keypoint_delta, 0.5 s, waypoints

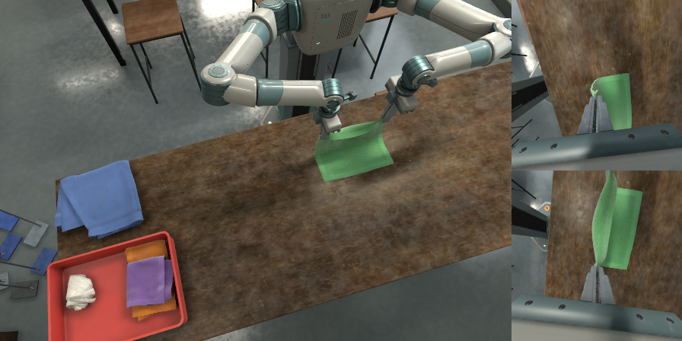R 212 1083 618, 7 100 2, 27 0 -96, 4. L 450 1082 686, -6 100 -2, 27 0 -96, 4. Base. Camera 1238, -4 91 40, 100 4 0

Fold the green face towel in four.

R496522516500500497498500506 L495522517499499505502499497 B500500500
